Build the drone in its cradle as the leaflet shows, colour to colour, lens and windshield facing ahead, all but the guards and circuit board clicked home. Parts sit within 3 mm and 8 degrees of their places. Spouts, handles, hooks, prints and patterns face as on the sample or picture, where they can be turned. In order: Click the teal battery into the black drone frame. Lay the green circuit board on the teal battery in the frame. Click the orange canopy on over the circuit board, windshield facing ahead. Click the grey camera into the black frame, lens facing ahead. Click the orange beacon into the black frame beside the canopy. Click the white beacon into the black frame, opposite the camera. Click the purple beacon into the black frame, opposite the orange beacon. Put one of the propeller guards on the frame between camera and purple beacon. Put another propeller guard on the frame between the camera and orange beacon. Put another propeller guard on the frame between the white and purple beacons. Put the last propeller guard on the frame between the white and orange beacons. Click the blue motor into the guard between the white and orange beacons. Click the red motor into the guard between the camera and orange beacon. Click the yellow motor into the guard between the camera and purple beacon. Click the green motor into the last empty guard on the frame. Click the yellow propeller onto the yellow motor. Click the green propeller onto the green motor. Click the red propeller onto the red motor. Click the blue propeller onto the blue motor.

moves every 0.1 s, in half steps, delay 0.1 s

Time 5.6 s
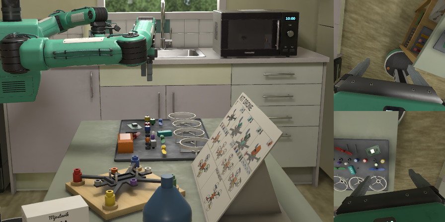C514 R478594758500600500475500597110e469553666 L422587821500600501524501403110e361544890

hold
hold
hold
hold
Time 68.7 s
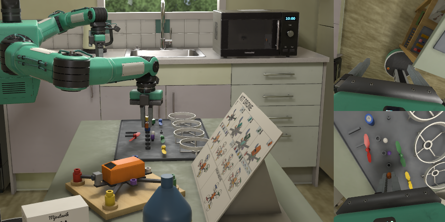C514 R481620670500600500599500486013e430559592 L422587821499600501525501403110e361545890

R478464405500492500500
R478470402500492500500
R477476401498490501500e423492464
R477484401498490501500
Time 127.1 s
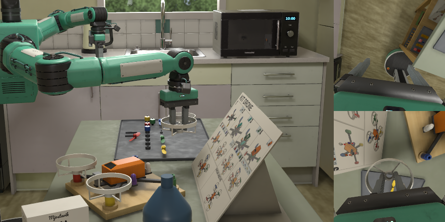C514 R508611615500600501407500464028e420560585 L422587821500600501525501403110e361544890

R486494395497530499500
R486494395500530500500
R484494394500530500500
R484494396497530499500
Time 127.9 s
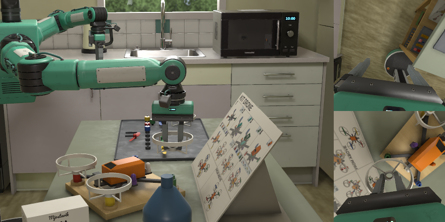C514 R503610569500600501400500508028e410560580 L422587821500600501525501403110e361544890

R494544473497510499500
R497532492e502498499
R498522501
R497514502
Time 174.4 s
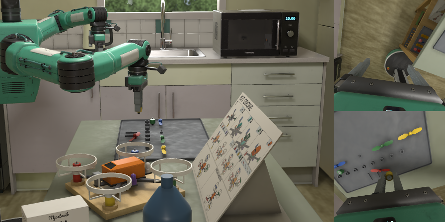C514 R474609677500600500485500401021e434561595 L422587821500600501525501403110e361544890

R490494390500492500500
R490498390500492500500
R490498390499492498500
R490498390497492499500
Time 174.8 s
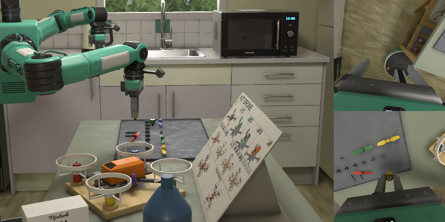C514 R472609653500600501491501400021e414560582 L422587821500600501525501403110e361544890

R490498390498492501500
R490498390500492500500
R491498392500492500500
R491498392500492500500
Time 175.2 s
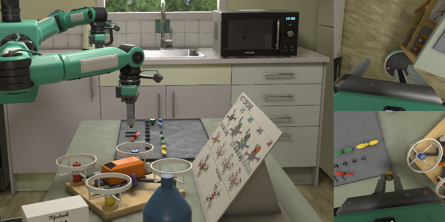C514 R470609629500600500497500400021e396557575 L422587821500600501525501403110e361544890

R490498390499492498500e442498487
R490496390499492498500e446502489
R490496390500492500500e455504493
R488496392498492501500
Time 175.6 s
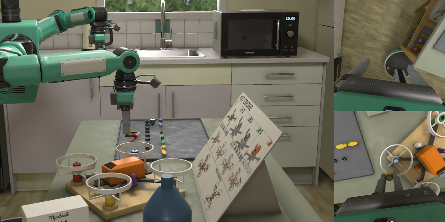C514 R469608608500600501503501400021e382557572 L422587821500600501525501403110e361544890

R489496393497492499500
R491494392499492498500
R491492392500490500500
R488492392500492500500
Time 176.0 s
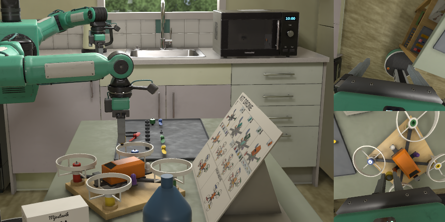C514 R467608584500600501509501400021e375556572 L422587821500600501525501403110e361544890

R489494393497492499500e494504499
R489494393497492499500e500508500
R491494392499492498500
R490500390500492500500
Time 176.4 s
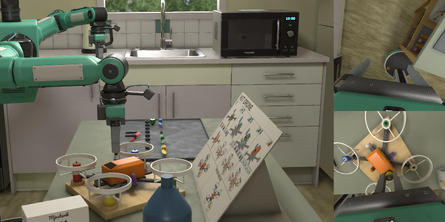C514 R466607560500600501515501401021e373556572 L422586821500600501525501403110e361543890

R491508397498492501500
R492526417497492499500
R493542440
R495542470497498499500
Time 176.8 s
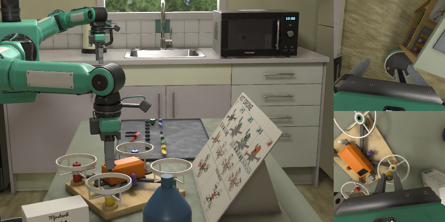C514 R464611537500600501522501402021e377556572 L422587821500600501525501403110e361543890

R498532494
R499522503
R498514501
R498508501
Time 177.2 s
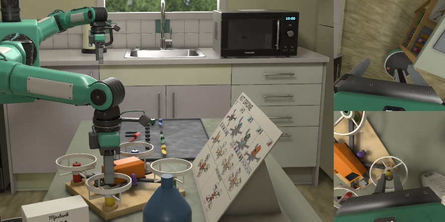C514 R464619534500600500522500402021e378556572 L422587821500600501525501403110e361544890

hold
hold
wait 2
R497496502
R496494505
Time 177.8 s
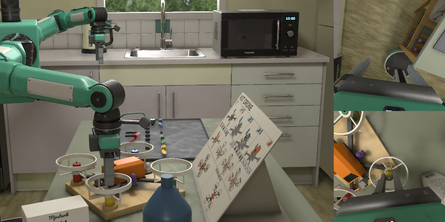C514 R464620534500600500522500402021e379556572 L422587821500600501525501403110e361544890

hold
hold
hold
R498506501
R498514501
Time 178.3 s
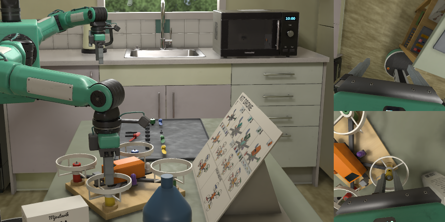C514 R464619535500600500522500402021e378556572 L422587821500600501525501403110e361543890

R496518500
R496520500
R498522501
R498524501e504508500
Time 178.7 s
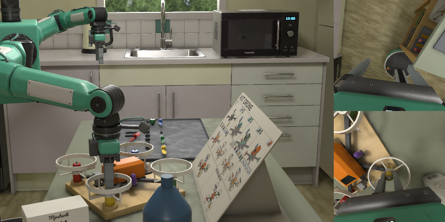C514 R464623535500600500522500402021e379556572 L422587821500600501525501403110e361543890

R498518501
hold
hold
R496506500
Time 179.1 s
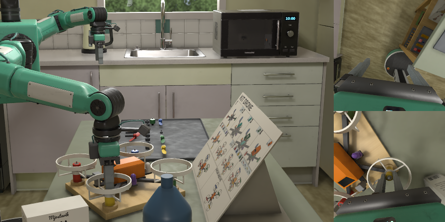C514 R464625535500600499522499402021e379557572 L422587821500600500525501403110e361543890

R496498500501500502510
hold
R498496501
hold
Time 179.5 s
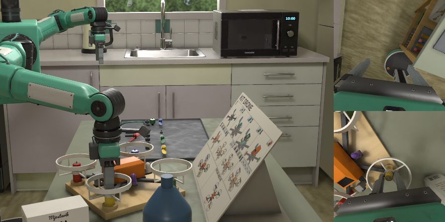C514 R463625534500600500522500402031e379557572 L422587821499600501525501403110e361544890

R498492504
R498486501
R498476501
R498464501
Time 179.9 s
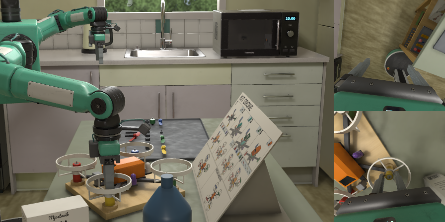C514 R464623535500600500522500402031e379556572 L422586821500600501525501403110e361544890

R499456506500500500504
R501446528
R504444554
R507460581
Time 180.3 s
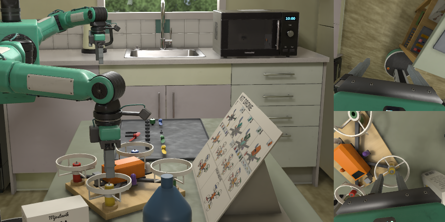C514 R464613538500600500522500402035e377556572 L422586821499600501525501403110e361544890

R510482601e483504499
R509496608e490506499
R510500610502500499500e497504499
R510502610e503500501
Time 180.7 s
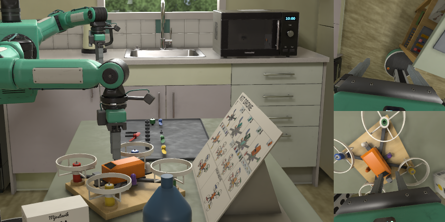C514 R466610560500600499522499402035e374556572 L422586821499600501525501403110e361544890

R512502611e514500500
R512502611e517500501
R510502610e524502501
R510502610e530502502
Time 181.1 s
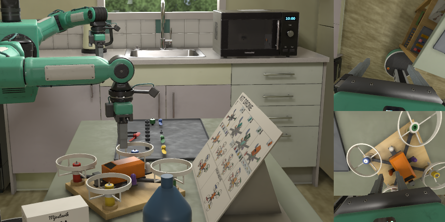C514 R469611583500600500522500402035e375556572 L422586821500600501525501403110e361543890

R510502610e540504503
R510500610
R510500610
R510498610
